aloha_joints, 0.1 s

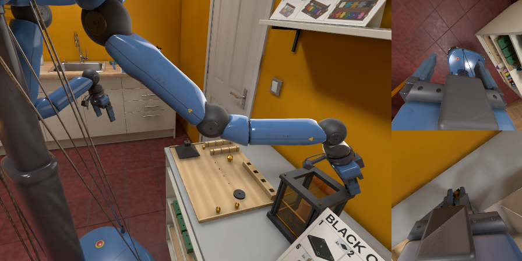R joints 61 44 54 2 -63 -3, 433 -853 229, 30 -50 -81, -86 -52 0, 17. L joints 6 -27 138 0 -99 0, 302 240 157, 21 2 -98, 10 -99 0, 94. Torso joints 831. Base. Camera -267 -736 671, 72 50 -48, 59 -80 6
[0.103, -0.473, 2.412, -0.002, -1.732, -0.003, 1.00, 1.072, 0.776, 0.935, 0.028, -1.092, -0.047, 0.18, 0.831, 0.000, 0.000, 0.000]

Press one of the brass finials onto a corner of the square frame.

[0.087, -0.468, 2.412, -0.008, -1.737, 0.012, 1.00, 1.072, 0.791, 0.870, 0.029, -1.050, -0.049, 0.00, 0.831, 0.000, 0.000, 0.000]
